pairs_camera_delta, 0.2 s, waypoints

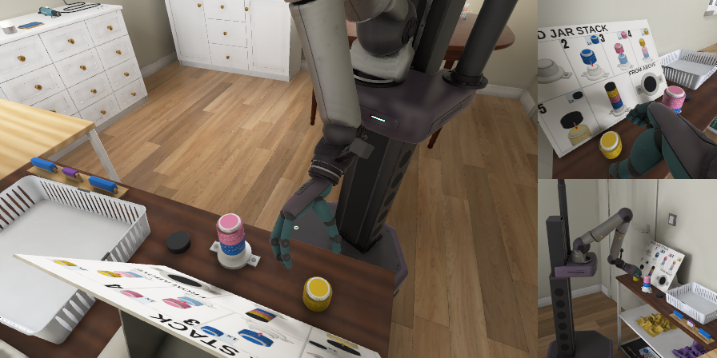R 77 135 512, 20 98 5, -96 20 -20, 81, tips 15 -1 124, 21 95 125, 4 94 125, -12 95 121, -27 93 108. Base. Camera 525, -1 -74 -67

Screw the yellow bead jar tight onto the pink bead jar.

position x=-1 y=+0 z=-1 rotation rx=-0.1 ry=+0.1 rz=+0.1 grip=+1 thumb thumb_x=+0 thumb_y=+0 thumb_z=+0 middle middle_x=+0 middle_y=+0 middle_z=+1 ring ring_x=+0 ring_y=-1 ring_z=+0 little little_x=-1 little_y=+3 little_z=-2 | base forward=+0 left=+0 turn_left=+0.0
